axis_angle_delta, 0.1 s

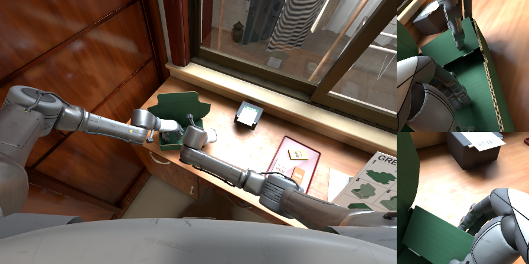R 573 5 50, 36 36 -86, 30 -92 -26, 36, tips 14 25 133, 24 76 135, 7 77 134, -11 74 132. L 571 147 19, 1 -1 -100, -39 92 -1, 32, tips 15 -27 134, 25 -75 135, 7 -75 135, -11 -76 131. Base. Head 2 58. Camera 120 3 816, 53 2 -85, 4 -100 0

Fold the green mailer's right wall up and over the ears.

right position: 0.1 -0.3 -0.5; rotation: -0.65 -0.61 -0.45 7.8; gripper: 3.1; thumb: 0.0 0.4 0.0; index: 0.0 -0.2 0.0; middle: 0.0 -0.2 0.0; ring: 0.0 -0.1 0.0
left position: -0.3 -0.1 -1.2; rotation: -0.98 -0.04 0.18 1.1; gripper: 3.0; thumb: 0.0 -0.2 0.0; index: 0.1 -0.1 0.0; middle: 0.0 0.0 0.0; ring: 0.0 0.1 0.0
base: 0.0 0.0 0.0
